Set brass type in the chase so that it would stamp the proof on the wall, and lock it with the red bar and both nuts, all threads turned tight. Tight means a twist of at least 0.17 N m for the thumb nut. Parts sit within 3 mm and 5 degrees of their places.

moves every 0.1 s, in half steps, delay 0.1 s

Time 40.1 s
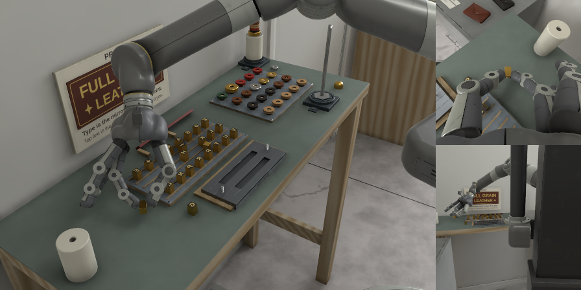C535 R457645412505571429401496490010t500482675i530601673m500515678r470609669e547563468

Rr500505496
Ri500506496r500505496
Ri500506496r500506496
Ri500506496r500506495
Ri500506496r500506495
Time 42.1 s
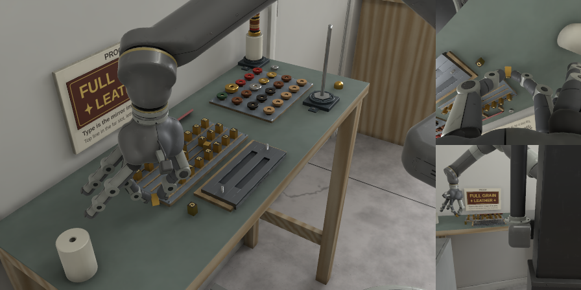C535 R465640409487598518406494466010t500482676i530619662m500515678r470619662e560530423

R518502490556488524500
R514506492541490520500
R509514496524494511500
R504522500513496505500
R503530501
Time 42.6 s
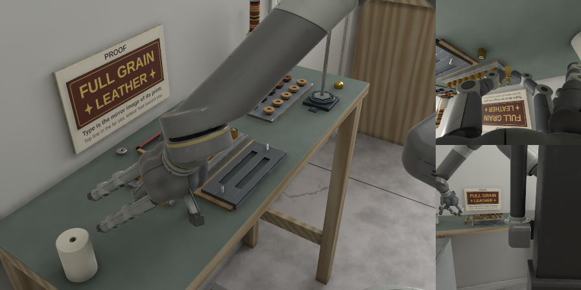C535 R468642408469581549411493456010t500482676i530619662m500515678r470619662e564530407

R502526499
R500518500
R500510500
hold
hold
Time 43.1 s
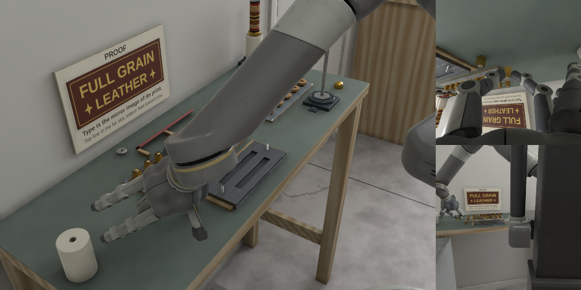C535 R468647408468581550411493455010t500482676i530619662m500515678r470619662e563532405

R500502500
R500512500503502497500
R499520498505506496500
R499522498
R500518500502500499500
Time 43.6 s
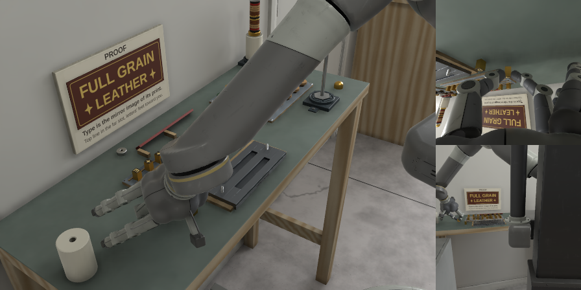C535 R468651407471580553410496457010t500482676i530619662m500515678r470619662e561536404

R502510504
R501508502
hold
hold
hold
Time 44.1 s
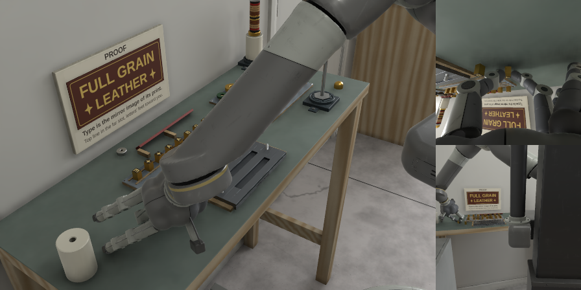C535 R468653408471580553410496457010t500482676i530619662m500515678r470619662e560537403

hold
Rt500503499i500504497m500496498r500502499
Rt500501500i500501499m500499500r500501500
Rt500499500i500499501m500501500r500499500
Rt500498500m500502500r500499501
Rt500496500m500503500
Rt500495500m500504500
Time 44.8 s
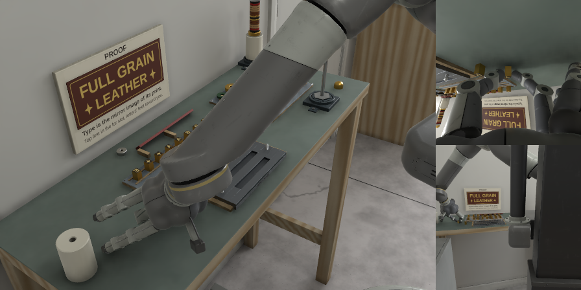C535 R468653408471580553410496457014t500480676i530619662m500517678r470620661e560537403

Rt500497500i500501499m500504500r500501499
Rt500498500i500503497m500503500r500503497
R500498500i500505496m500502500r500504496
R500490500
R500480500i500503497
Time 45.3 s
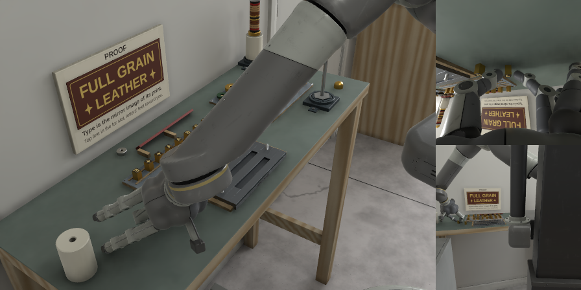C535 R468652408471580553410496457022t500476676i530622659m500521678r470619662e560537403

R503470501r500503497
R503464501
R500464500i500501499r500503497
R498470501500502500500r500507494
R499484503497508497500
